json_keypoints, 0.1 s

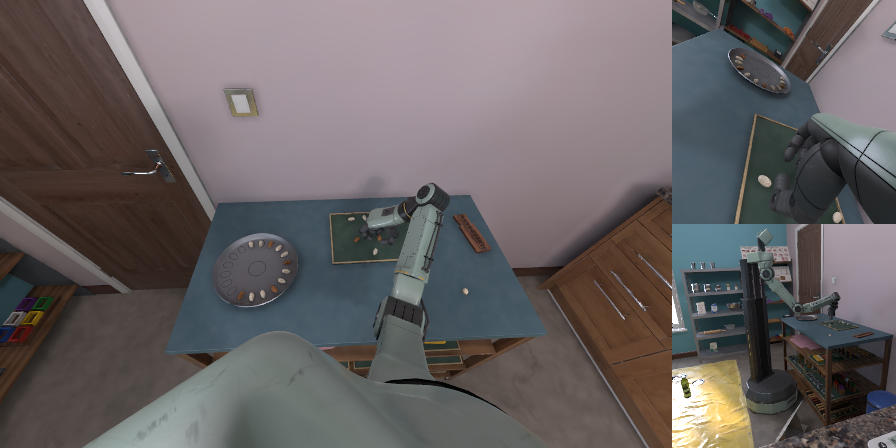R 495 409 887, 0 0 -100, -57 82 0, 11, tips 22 35 129, 24 78 131, 8 53 90, -13 49 80. Base. Camera 75 63 1602, 37 53 -76, 82 -58 0
{"arm": {"points": [494.9, 408.7, 1007.0, 503.6, 396.0, 887.0, 486.0, 421.5, 887.0], "thumb": [22.1, 35.1, 129.0], "index": [23.6, 77.8, 130.9], "middle": [8.0, 52.5, 89.6], "ring": [-13.2, 48.6, 79.9]}, "base": [0.0, 0.0, 0.000]}

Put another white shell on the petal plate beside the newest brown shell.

{"arm": {"points": [495.1, 408.9, 1007.3, 503.4, 396.1, 887.3, 486.2, 421.6, 887.4], "thumb": [22.9, 35.6, 129.1], "index": [23.6, 77.3, 130.8], "middle": [8.0, 52.5, 89.1], "ring": [-13.2, 48.7, 79.6]}, "base": [0.1, 0.0, 0.000]}
